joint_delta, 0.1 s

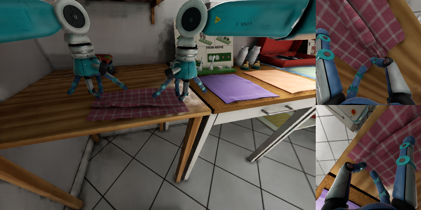R joints 63 40 -63 95 -109 89 -114, 467 -159 792, 0 1 -100, 100 -4 0, 17, tips 0 -15 123, 91 0 113, 0 15 123, -96 0 109. L joints 64 26 -53 72 63 -95 48, 534 128 797, 0 0 -100, -100 4 0, 17, tips 0 15 123, 96 0 108, 0 -15 123, -94 0 110. Torso joints 391. Base. Head -11 37. Camera 163 -17 997, 78 -16 -61, -20 -98 0

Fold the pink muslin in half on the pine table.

R501497499492499498496501i505500496m500501501r499500499 L498500499501498502501499t500500499i500500500r499500499
